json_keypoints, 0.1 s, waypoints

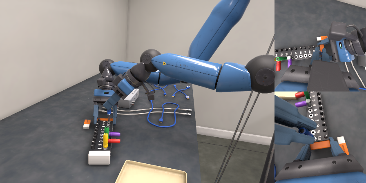R 518 -353 26, 21 53 -82, 93 -36 0, 60. L 511 -331 104, 51 -38 -77, -60 -80 0, 12. Camera 733 334 375, -43 -85 -30, -90 43 6
{"right": {"points": [492.6, -417.2, 124.2, 480.3, -338.7, 25.7, 554.8, -367.5, 25.9]}, "left": {"points": [450.4, -284.7, 196.5, 501.8, -343.2, 103.8, 520.9, -317.9, 103.9]}}

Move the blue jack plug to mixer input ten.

{"right": {"points": [493.3, -413.4, 114.3, 486.1, -337.9, 15.4, 549.6, -362.0, 15.7]}, "left": {"points": [451.8, -285.0, 181.6, 506.5, -339.0, 88.9, 518.7, -322.8, 88.9]}}
